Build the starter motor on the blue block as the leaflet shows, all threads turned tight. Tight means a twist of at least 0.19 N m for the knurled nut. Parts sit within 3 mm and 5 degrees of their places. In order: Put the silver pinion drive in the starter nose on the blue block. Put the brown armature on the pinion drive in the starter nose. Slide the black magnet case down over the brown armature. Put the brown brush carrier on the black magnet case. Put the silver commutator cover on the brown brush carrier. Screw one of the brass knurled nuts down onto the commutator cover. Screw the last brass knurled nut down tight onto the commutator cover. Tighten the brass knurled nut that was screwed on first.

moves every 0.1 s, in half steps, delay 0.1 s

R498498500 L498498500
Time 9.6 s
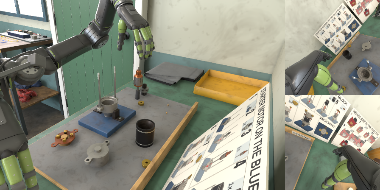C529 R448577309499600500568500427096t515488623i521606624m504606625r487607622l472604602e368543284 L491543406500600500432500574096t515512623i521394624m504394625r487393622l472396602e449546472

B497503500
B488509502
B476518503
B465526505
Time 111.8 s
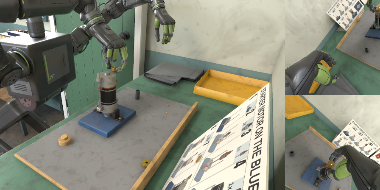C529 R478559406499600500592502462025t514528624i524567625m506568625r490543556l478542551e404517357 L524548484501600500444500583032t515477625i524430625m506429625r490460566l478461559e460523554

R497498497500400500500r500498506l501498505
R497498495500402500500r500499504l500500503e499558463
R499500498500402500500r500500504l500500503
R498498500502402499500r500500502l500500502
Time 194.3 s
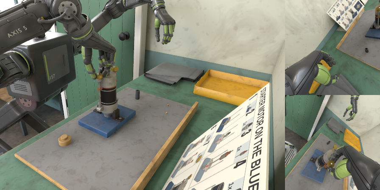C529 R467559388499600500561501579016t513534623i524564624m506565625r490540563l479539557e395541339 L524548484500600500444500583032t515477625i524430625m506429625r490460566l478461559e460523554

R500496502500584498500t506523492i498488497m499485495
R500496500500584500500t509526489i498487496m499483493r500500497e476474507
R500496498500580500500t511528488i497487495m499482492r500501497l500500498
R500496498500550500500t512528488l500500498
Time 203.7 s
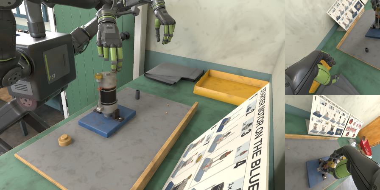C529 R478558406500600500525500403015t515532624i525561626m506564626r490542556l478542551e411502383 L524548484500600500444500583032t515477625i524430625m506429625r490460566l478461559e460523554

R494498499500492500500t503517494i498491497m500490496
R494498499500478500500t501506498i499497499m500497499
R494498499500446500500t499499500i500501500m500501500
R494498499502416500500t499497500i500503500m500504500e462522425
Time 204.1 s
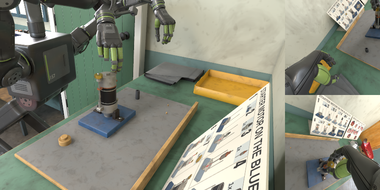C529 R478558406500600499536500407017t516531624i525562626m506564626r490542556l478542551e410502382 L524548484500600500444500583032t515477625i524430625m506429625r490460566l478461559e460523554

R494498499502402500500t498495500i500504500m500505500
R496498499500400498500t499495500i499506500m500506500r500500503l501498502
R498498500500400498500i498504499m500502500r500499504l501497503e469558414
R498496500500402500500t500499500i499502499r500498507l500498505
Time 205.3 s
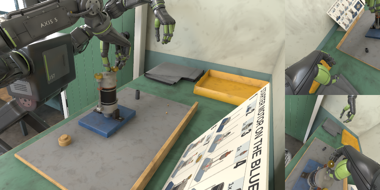C529 R477558405500600500553500585028t515526624i524568625m506568625r490540566l479539559e406535345 L524548484501600500444500583032t515477625i524430625m506429625r490460566l478461559e460523554

R498500500498400500500
R500500500500408500500e570508544
R500500500500442500500
hold
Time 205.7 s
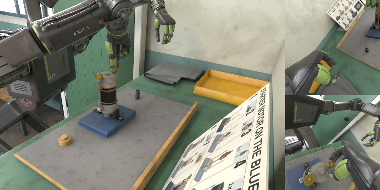C529 R478558405499600500487500599027t515526624i524568625m506568625r490540566l479539559e421539352 L524548484500600500444500583032t515477625i524430625m506429625r490460566l478461559e460523554

hold
R496498499500500500500
R498498500
Rt500503500i500497500m500497500
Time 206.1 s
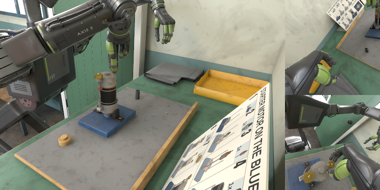C529 R478558405500600500483500599027t515526624i524568625m506568625r490540566l479539559e423539354 L523548484501600500444500583032t515477625i524430625m506429625r490460566l478461559e460523554

R498498500500502500500t500505500i500494500m500495500
R498498500500504498500t501507498i500497499m500497499r500500499l500500499
R498498500500508498500t501513496i499495498m500494497r500500497l501501498
R498498500500514500500t502519493i498492497m500491496l501500497
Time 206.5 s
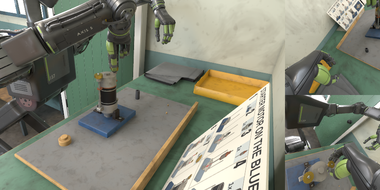C529 R478558405500600500485500599019t515531623i524565625m506566625r490540565l479539559e423539353 L524548484501600500444500583032t515477625i524430625m506429625r490460566l478461559e460523554

R498498500500538500500r500500497l501501497
R498496500500566500500t501515495m500491497r500500497
R498496500500580500500t501515495i499492498r500500497l500500498e438486469
R498496500500584498500t502516495m499489496r500500497l500500498
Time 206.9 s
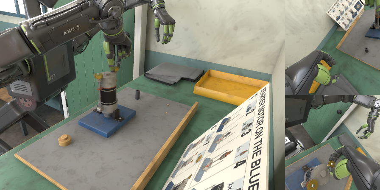C529 R477559405499600500520500598017t515533623i523564624m506566625r490540561l479540555e417539349 L524548484501600500444500583032t515477625i524430625m506429625r490460566l478461559e460523554

R498496500500584498500r500500497l500500498
R500496498500582498500l500501498e447472489
R500496498500556498500
R500496498500524498500r500501498l500501498
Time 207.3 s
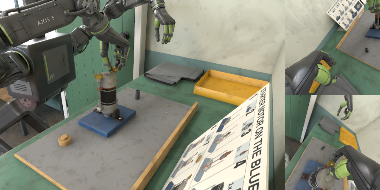C529 R477558406500600500571500570016t515533623i524563624m506566625r490540558l479540553e405534345 L524548484501600500444500583032t515477625i524430625m506429625r490460566l478461559e460523554

hold
hold
R500496498500540500500r499501499l500501499
R500496498500578500500
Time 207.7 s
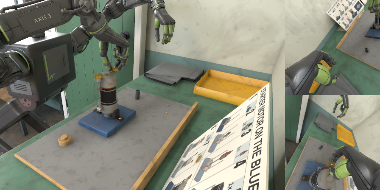C529 R477559406500600500577500563016t515533623i524563624m506566625r490541557l478541551e403533345 L524548484500600500444500583032t515477625i524430625m506429625r490460566l478461559e460523554

R499496498500592500500e475446527
R499496498500588500500r500502500
R498496500500556498500
hold
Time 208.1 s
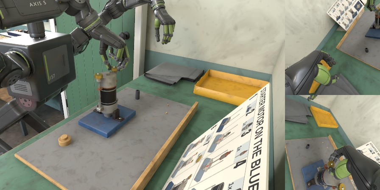C529 R477558406500600500600500507016t511533623i524563624m505565625r490542556l478542551e399523350 L524548484500600500444500583032t515477625i524430625m506429625r490460566l478461559e460523554

R499498496t508517494
hold
R499498498500508500500
R499498498500540502500e504466528
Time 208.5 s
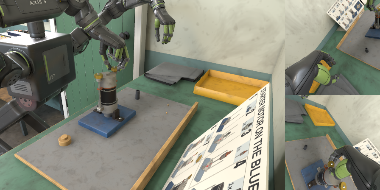C529 R477558406500600501600499502016t511533623i524563624m505565625r490543556l478542550e398522351 L524548484501600500444500583032t515477625i524430625m506429625r490460566l478461559e460523554

R500498500500574502500t509517494
R500498502500590500500t510517494i498491497m500491496e518434572
R499498504500586500500i498490497m501496498
R499496506500554500500
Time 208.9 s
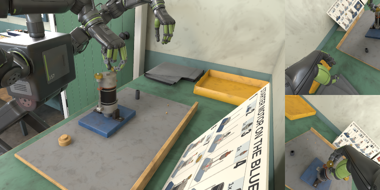C529 R477559405500600500587500451013t510534623i524565625m505560623r490543556l478542550e400512361 L524548483501600501444500583032t515477625i524430625m506429625r490460566l478461559e460523554

Rt512517494i497489496m500499500
R503498505
R503498505500500500500
hold
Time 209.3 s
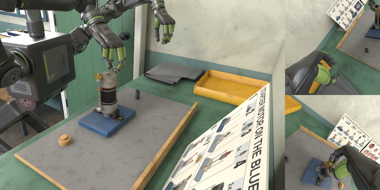C529 R477558405500600500578500438014t513533623i523565625m505561623r490543556l478542550e402508367 L523548484501600500444500583032t515477625i524430625m506429625r490460566l478461559e460523554

hold
R501498504500492500500t508513496i499491498m500498500
R501498504500480500500t503504499i500497499m500499500
R501498504502462500500t500499500i500501500m500501500
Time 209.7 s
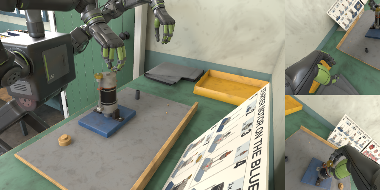C529 R477558406500600499580499440015t513533623i523566625m505561623r490543556l478542550e402508366 L523548484501600500444500583032t515477625i524430625m506429625r490460566l478461559e460523554

R501498504502446500500t499497500i500503500m500504500e486532457
R501498504500440500500t500498500
R499498504498442500500
R498500500500464500500i500498500
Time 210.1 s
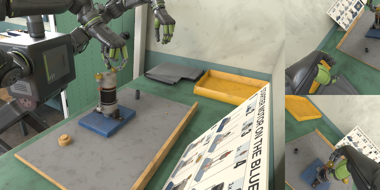C529 R478558406500600500597500474022t513530623i524568625m505565624r490543556l478542550e400514358 L524548484501600500444500583032t515477625i524430625m506429625r490460566l478461559e460523554

hold
R498498501500498500500
hold
Rt502497501i500495500m501503502r500497510l501497509
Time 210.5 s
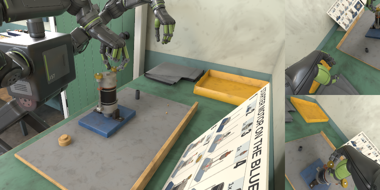C529 R478558406500600500599500485021t513529623i524566625m505565624r490543556l478542550e399518355 L524548484501600500444500583032t515477625i524430625m506429625r490460566l478461559e460523554

R496498499500502500500t502502500i500499500m501501501
R496498501500504502500t503511497i499496498m501497499r500499505l501499505
R496498501500508502500t502519494i499493497m500492497r500500497l500501498
R498498501500518500500i499492498r500500497l501500497
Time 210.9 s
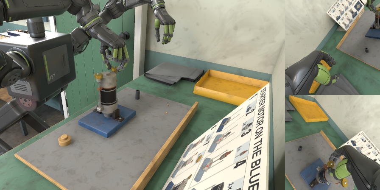C529 R477558406499600499599501483018t515532623i523565625m506566624r490541564l479539558e399517355 L524548484500600500444500583032t515477625i524430625m506429625r490460566l478461559e460523554

R498498501500542500500t502516495i499491498m500492497r500500497l501500498e506466536
R500498502500568500500t503517494i498490497m500492497r500500497l501501498
R500498500500582500500t504518494i498489497m499490497l500500498
R500498500500584500500t506522492i498488496m499488496r500501497l500500498e540470563
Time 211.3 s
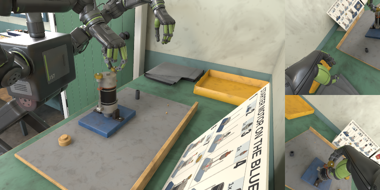C529 R478559406499600500585501448016t512533623i524563625m507565624r490540560l479540554e401511362 L524548484501600500444500583032t515477625i524430625m506429625r490460566l478461559e460523554

R499498498498584500500t509525490i498488496m499486494r500501497l500500498
R497498495498578500500t512528488i497487495m499484493
R498498500500548498500t513528488m500487494r500501498l500501499
R500498500500518500500t514528488i496486495m500490496l500501499
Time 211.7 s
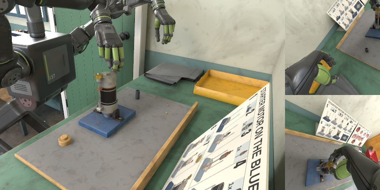C529 R478558406500600499543499410013t507534622i525563624m505562623r490541557l479540552e410505376 L524548484501600500444500583032t515477625i524430625m506429625r490460566l478461559e460523554

Rt516527488m500489495r499501499
hold
Rt514521492i498488496m500492496
R501498502502492499500t503507499i500495499m500498500r501500500
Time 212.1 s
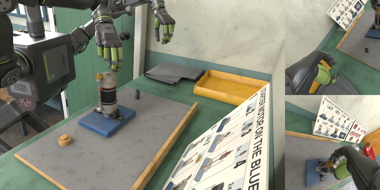C529 R477558406499600499540499408012t509535622i523564625m506559623r490542556l478541551e411504378 L523548484501600500444500583032t515477625i524430625m506429625r490460566l478461559e460523554

R503498503502480499500t497498500i501500500m500504502
R503498503500454500500t497496500i500502500m500506502
R501498502500428500500t498496499i500503499m500507500e471524440
R498500500502416500500
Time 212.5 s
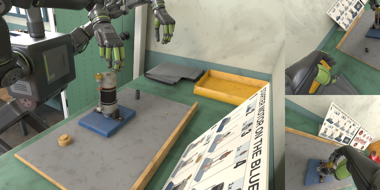C529 R478558406499600499560500420018t506532622i524566625m505564624r491542556l478541551e409506374 L524548484500600500444500583032t515477625i524430625m506429625r490460566l478461559e460523554

R494498499502416500500t500499500i500499500
R494498499500416500500t501497501i500499501m500500501r500499502l500499501e471548431
R497498497500422498500t505497502i500500501r500497503l501498503
R496496499500452498500t506497502m501501501r499499506l500499505
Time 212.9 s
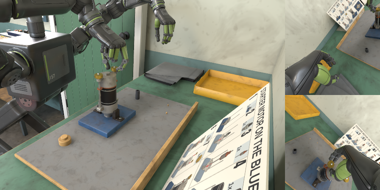C529 R478559406499600499596501472023t507529622i524567625m505567624r491541557l478540552e402515358 L524548484501600500444500583032t515477625i524430625m506429625r490460566l478461559e460523554

R498498500t506498501m501501501l500499504
R498498501500498500500i500501500r500500503
Rt503499501r500500502l500500502
Rt502505500i499493500m500494500r500500504l501500503
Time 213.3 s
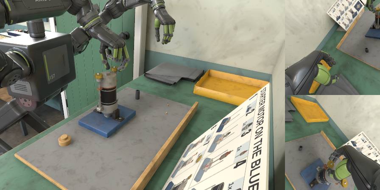C529 R477558406499600500599501485027t514526624i524568626m506568625r490540563l478539557e401519354 L524548484500600500444500583032t515477625i524430625m506429625r490460566l478461559e460523554

R498498500500502500500t501504500i499497500m500498500r500500503
R500500500500504500500t501513497i499493498m500494498r500501500l501500500
R498500501500508500500t502522492i498489496m499489495r500500497l500500497
R498498501500518500500t504530487i498485494m499486493
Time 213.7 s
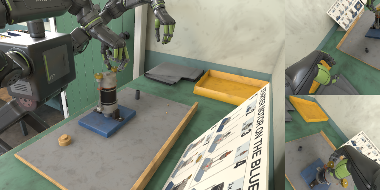C529 R478559406499600500599501483018t515531624i523564625m506565625r490541565l479539558e401519354 L524548484500600500444500583032t515477625i524430625m506429625r490460566l478461559e460523554

R498498500500544500500t504528488r500500497l501500497
R500498500500568500500t504528488i498484494m500485494r500500497e517452558
R500496500500580500500t505528488l501501498
R500496500498584500500i497486495r500500497l500500498
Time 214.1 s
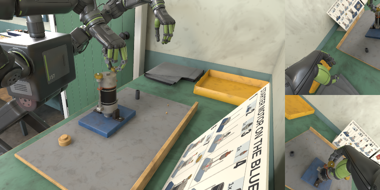C529 R478559406499600500585501448015t511533623i525561624m506564624r490540561l479539555e403513361 L524548484501600500444500583032t515477625i524430625m506429625r490460566l478461559e460523554

R499498498498584500500t511528488l500500498e535462578
R497498497500580500500t515529488i497489496m498483493r500501497l500500498
R495496497500550500500
R498496500500518500500t518528488i497486495m499487494l500501499
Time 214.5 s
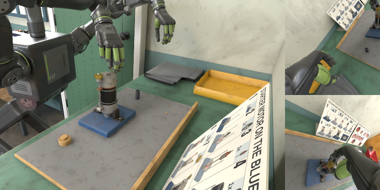C529 R478559406499600499543500409011t505535622i525561624m506562624r491541558l479540552e410505376 L524548484500600500444500583032t515477625i524430625m506429625r490460566l478461559e460523554

Rt519528487i496485494r499501499
hold
Rt515521492i497488496m500491496
Rt506507499i499496499m500497499r501500500
Rt500499500i500501500m500501500
Rt500497500i500503500m500503500
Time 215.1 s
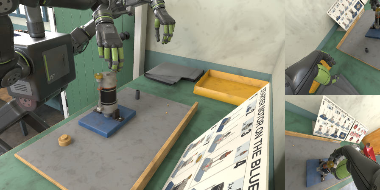C529 R478559406499600499540499408013t505534622i525562625m505562625r490542557l479540552e411505378 L524548484501600500444500583032t515477625i524430625m506429625r490460566l478461559e460523554

Rt501496500i500505500m500504500
Rt506481501i500518500m500518500r499499502l500499502
Rt510477501i499516500r499499506l500499505
Rt508485501m501511500
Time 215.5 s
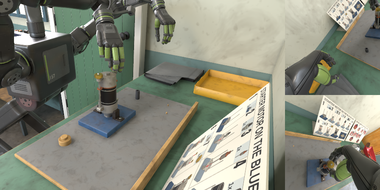C529 R478558406499600499539500408037t508522623i525574625m505574625r490541558l479540553e411505378 L524548484500600500444500583032t515477625i524430625m506429625r490460566l478461559e460523554

Rt504496500i499503500
Rt501501501r500500502l500500502
R498496500t501501501r500500502
R496484499r500500502l500500502
R493472494r500500502
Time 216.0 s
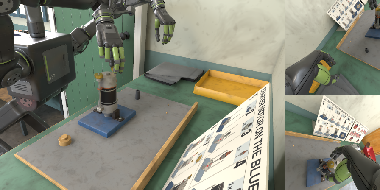C529 R478558406499600499539500408053t514513624i524581625m506580625r490540564l478539558e411505378 L524548484501600500444500583032t515477625i524430625m506429625r490460566l478461559e460523554

R475466475
R457464457l501500501e451496465
R440466440e435500453
R434470433e431508446
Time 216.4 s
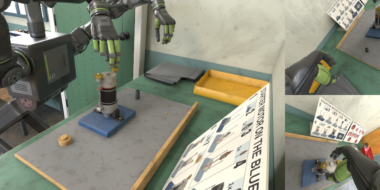C529 R474552402499600499539500408053t515513625i524581625m506580625r490540566l478539559e405504375 L524548484500600500444500583032t515477625i524430625m506429625r490460566l478461559e460523554

R432472430e429516444
R434472433e432522449
R434470433e434528451
R434470433e435532453
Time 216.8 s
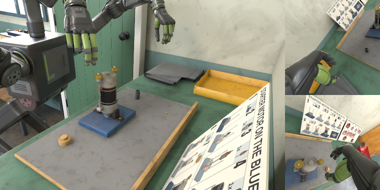C529 R459546387499600500540500408053t515513625i524581625m506580625r490541566l479539559e390507363 L524548484501600500444500583032t515477625i524430625m506429625r490460566l478461559e460523554

R437474437e445536454
R443478445e463542456
R459482457e472532471
R472488473e474514488
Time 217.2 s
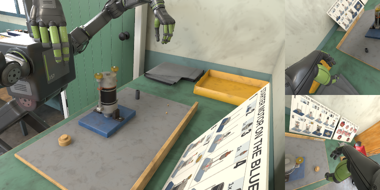C529 R446540373499600500540500408053t515513625i524581625m506580625r490541566l479539559e378515353 L523548484501600500444500583032t515477625i524430625m506429625r490460566l478461559e460523554

R486492488e484502498
hold
R500498502
hold
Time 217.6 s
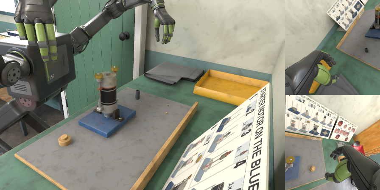C529 R442538369499600500540500408053t515513625i524581625m506580625r490541566l479539559e374517351 L523548484501600500444500583032t515477625i524430625m506429625r490460566l478461559e460523554

hold
hold
hold
hold
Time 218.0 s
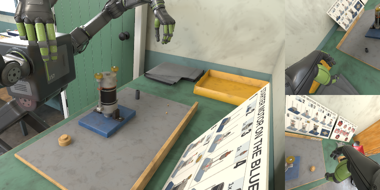C529 R442538370499600499539500408053t515513625i524581625m506580625r490541566l479539559e374517351 L524548484501600500444500583032t515477625i524430625m506429625r490460566l478461559e460523554

hold
hold
hold
hold
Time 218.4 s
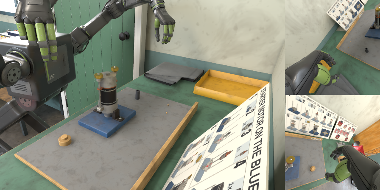C529 R442538370499600499539500408053t515513625i524581625m506580625r490541566l479539559e374517351 L524548484501600500444500583032t515477625i524430625m506429625r490460566l478461559e460523554

done
